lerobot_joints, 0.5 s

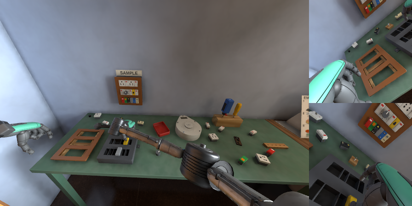R joints 64 -1 -67 63 8 -78 72, 623 58 75, 14 -4 -99, 97 -22 14, 35, tips 15 12 124, 15 82 125, 6 44 74, -10 40 66, -22 39 59. L joints 75 82 -72 96 89 -51 -1, 529 410 173, 0 -2 -100, -97 26 0, 43, tips 15 -7 125, 15 -86 126, 6 -44 74, -10 -40 66, -21 -39 60. Torso joints 259. Base. Head -11 24. Camera 138 -17 559, 85 -17 -49, -18 -98 2
{"right_j1.pos": 63.8, "right_j2.pos": -1.3, "right_j3.pos": -67.2, "right_j4.pos": 62.9, "right_j5.pos": 8.0, "right_j6.pos": -78.1, "right_j7.pos": 72.2, "right_grip.pos": 37, "right_thumb_x.pos": 15.1, "right_thumb_y.pos": 12.2, "right_thumb_z.pos": 123.9, "right_index_x.pos": 15.3, "right_index_y.pos": 81.7, "right_index_z.pos": 125.4, "right_middle_x.pos": 6.4, "right_middle_y.pos": 43.6, "right_middle_z.pos": 73.8, "right_ring_x.pos": -10.1, "right_ring_y.pos": 40.3, "right_ring_z.pos": 65.7, "right_little_x.pos": -21.6, "right_little_y.pos": 38.6, "right_little_z.pos": 59.4, "left_j1.pos": 75.0, "left_j2.pos": 81.7, "left_j3.pos": -71.6, "left_j4.pos": 96.2, "left_j5.pos": 88.6, "left_j6.pos": -50.7, "left_j7.pos": -1.2, "left_grip.pos": 45, "left_thumb_x.pos": 15.3, "left_thumb_y.pos": -7.3, "left_thumb_z.pos": 124.6, "left_index_x.pos": 15.4, "left_index_y.pos": -86.4, "left_index_z.pos": 125.7, "left_middle_x.pos": 6.0, "left_middle_y.pos": -43.5, "left_middle_z.pos": 73.9, "left_ring_x.pos": -9.6, "left_ring_y.pos": -40.5, "left_ring_z.pos": 66.1, "left_little_x.pos": -21.4, "left_little_y.pos": -39.1, "left_little_z.pos": 59.6, "t1.pos": 259.4, "forward.pos": 0.0, "left.pos": 0.0, "turn_left.pos": 0.0, "pan.pos": -10.6, "tilt.pos": 23.5}

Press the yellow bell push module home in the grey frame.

{"right_j1.pos": 63.7, "right_j2.pos": -1.1, "right_j3.pos": -67.4, "right_j4.pos": 63.2, "right_j5.pos": 7.6, "right_j6.pos": -78.3, "right_j7.pos": 72.3, "right_grip.pos": 47, "right_thumb_x.pos": 14.9, "right_thumb_y.pos": 4.9, "right_thumb_z.pos": 124.5, "right_index_x.pos": 15.3, "right_index_y.pos": 86.7, "right_index_z.pos": 125.4, "right_middle_x.pos": 6.4, "right_middle_y.pos": 43.6, "right_middle_z.pos": 73.9, "right_ring_x.pos": -10.2, "right_ring_y.pos": 40.3, "right_ring_z.pos": 65.8, "right_little_x.pos": -21.4, "right_little_y.pos": 39.2, "right_little_z.pos": 59.2, "left_j1.pos": 75.0, "left_j2.pos": 81.6, "left_j3.pos": -71.6, "left_j4.pos": 96.1, "left_j5.pos": 88.6, "left_j6.pos": -50.9, "left_j7.pos": -1.2, "left_grip.pos": 45, "left_thumb_x.pos": 15.2, "left_thumb_y.pos": -6.6, "left_thumb_z.pos": 125.0, "left_index_x.pos": 15.4, "left_index_y.pos": -86.6, "left_index_z.pos": 125.7, "left_middle_x.pos": 6.1, "left_middle_y.pos": -43.5, "left_middle_z.pos": 74.0, "left_ring_x.pos": -9.7, "left_ring_y.pos": -40.5, "left_ring_z.pos": 66.2, "left_little_x.pos": -21.1, "left_little_y.pos": -39.1, "left_little_z.pos": 58.9, "t1.pos": 258.9, "forward.pos": 0.1, "left.pos": 0.0, "turn_left.pos": 0.0, "pan.pos": -10.6, "tilt.pos": 23.5}
